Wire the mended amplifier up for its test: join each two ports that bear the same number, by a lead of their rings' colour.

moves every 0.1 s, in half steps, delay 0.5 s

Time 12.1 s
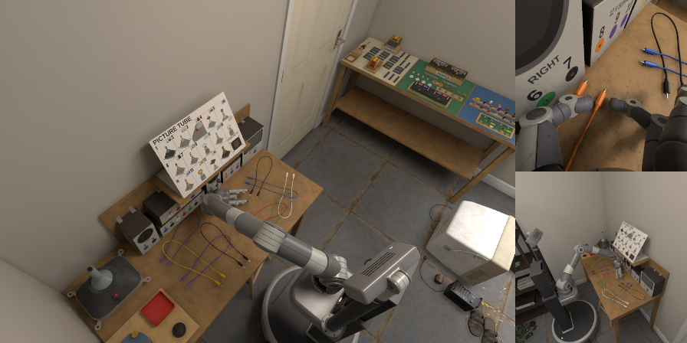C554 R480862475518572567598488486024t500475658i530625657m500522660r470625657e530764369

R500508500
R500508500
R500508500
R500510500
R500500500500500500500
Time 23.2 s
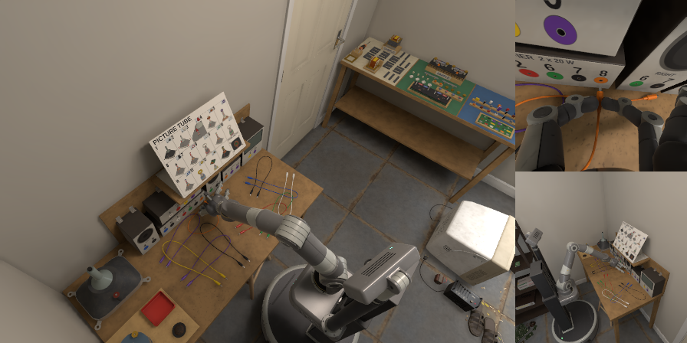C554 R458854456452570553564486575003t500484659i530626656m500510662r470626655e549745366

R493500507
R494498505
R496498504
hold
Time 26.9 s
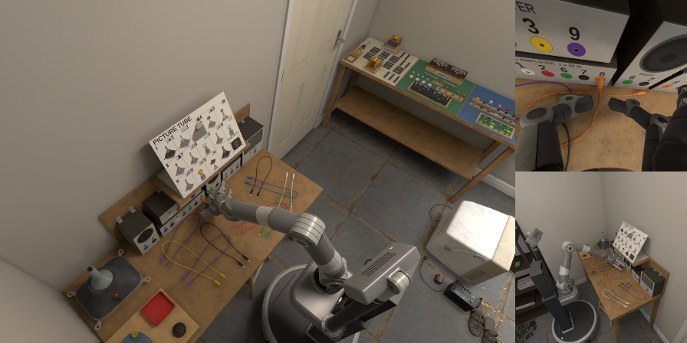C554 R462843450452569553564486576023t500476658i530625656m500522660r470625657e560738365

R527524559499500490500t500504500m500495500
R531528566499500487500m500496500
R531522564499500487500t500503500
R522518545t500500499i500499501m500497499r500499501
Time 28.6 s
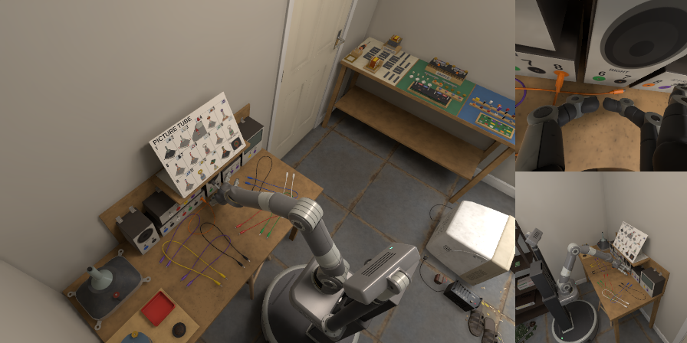C554 R471850468461576553562479576005t500484658i530622660m500513660r470625657e561741381

R489542521
R493532510i500502498
R496524504i500498502
R501516499i500497502
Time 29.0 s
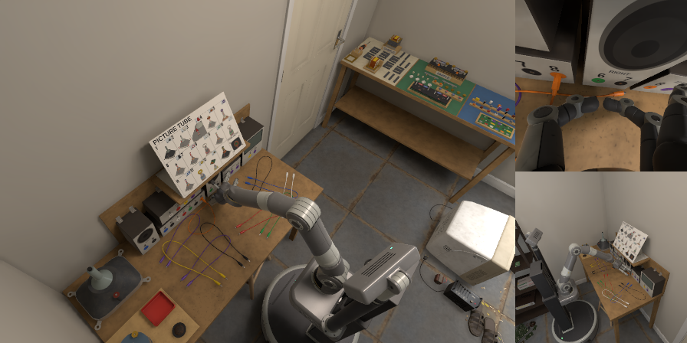C554 R470852470461576553562479576005t500484658i530622660m500513660r470625657e559743383

R507510493
R520504487
R533502480i500497502
R543502476i500503497
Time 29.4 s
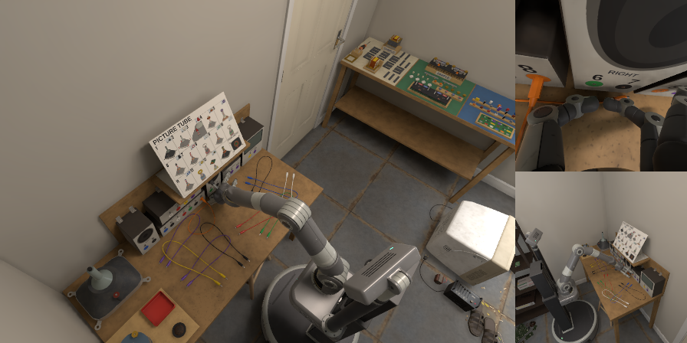C554 R469861475462575554563479574005t500484658i530627655m500513660r470625657e551748384

R546502474i500503498
R548502472
R549500474i500505496
R549500474i500505496
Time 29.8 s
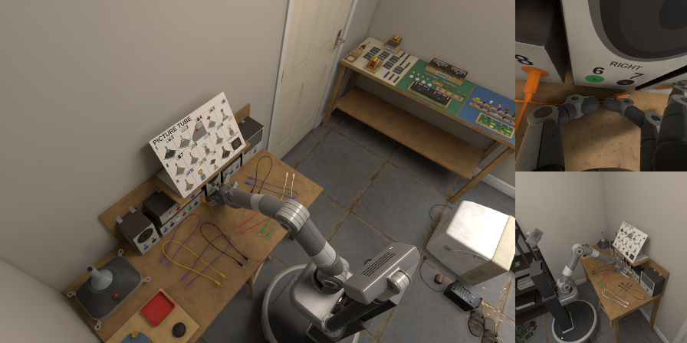C554 R471863474461575554563479575005t500484658i530620661m500513660r470625657e551748383

R546500474
R542500475
R538500479e504492466
R528502486e501496475
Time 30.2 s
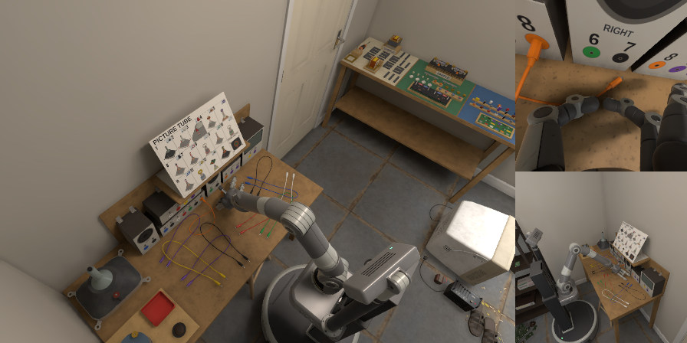C554 R481863469461575553562479576005t500484658i530620661m500513660r470625657e555743377

R516500491e502498487
Re502498496
hold
hold
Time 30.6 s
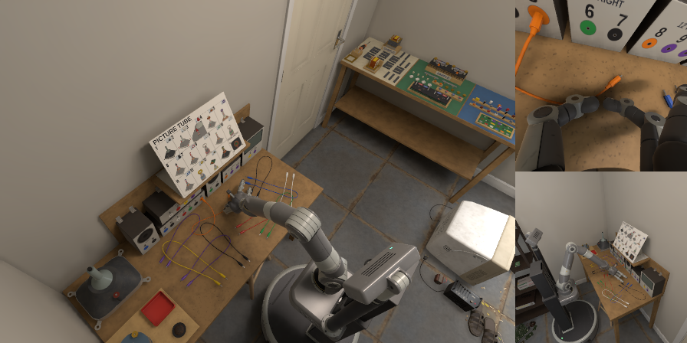C554 R491863463461575553562479576005t500484658i530624657m500513660r470625657e558740370

hold
R500492500t500496500m500504500
R500484500t500493500m500508500
R500470500m500507500
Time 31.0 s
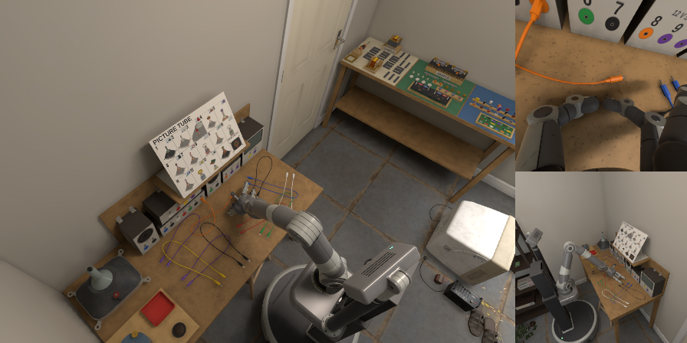C554 R495863461461575553562479576005t500484658i530625657m500513660r470625657e558739366

R500456500
R501448501
R500450500
R500464500t500499500
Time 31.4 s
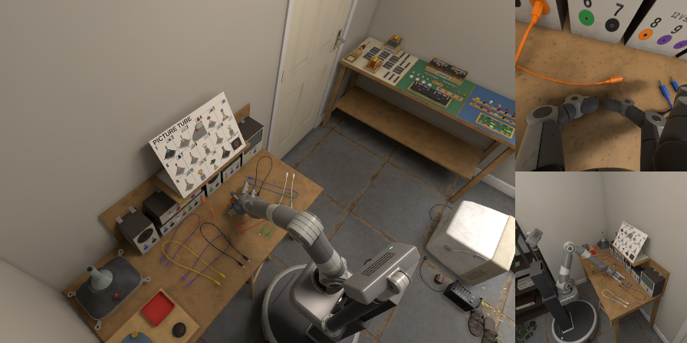C554 R495862461461576553562479576007t500484658i530625657m500514660r470625657e559739367

R500478500
hold
R500498500
hold
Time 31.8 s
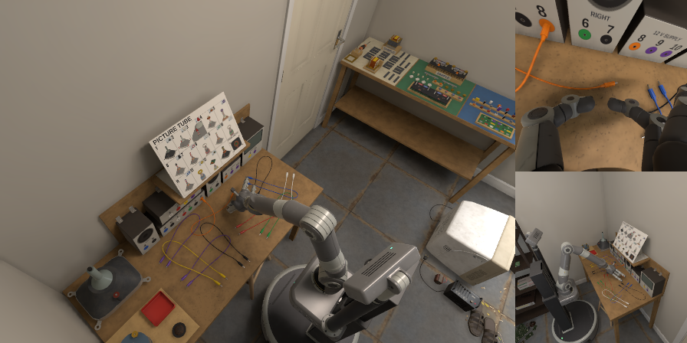C554 R495852461461575553562479575020t500478658i530625657m500521660r470625657e569734369

hold
hold
R503492494500504500500t500499500m500501500
R505486490499512501500
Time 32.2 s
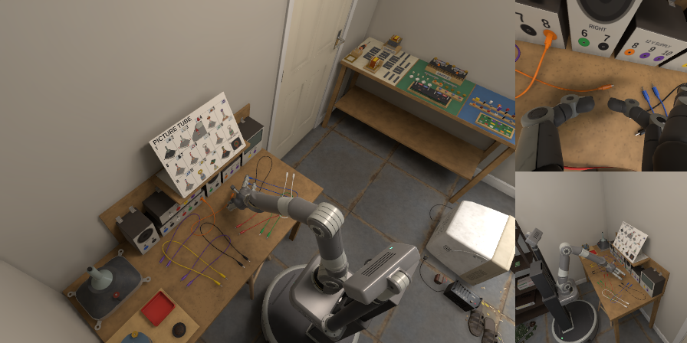C554 R495848461461576553562479576020t500477658i530625657m500521660r470625657e576732371

R500488492499526501500
R493494498499542501500
R483498502499552501500e444520478
R479500506498558504500
R478502509498560504500
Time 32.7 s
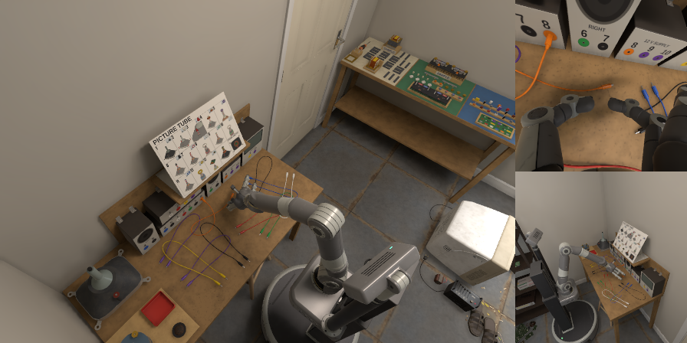C554 R495846460462576554564479574021t500477658i530625657m500521660r470625657e576732370

R477502508500560503500
R479500506501560504500
R479500503501558504500
R481504503501554504500
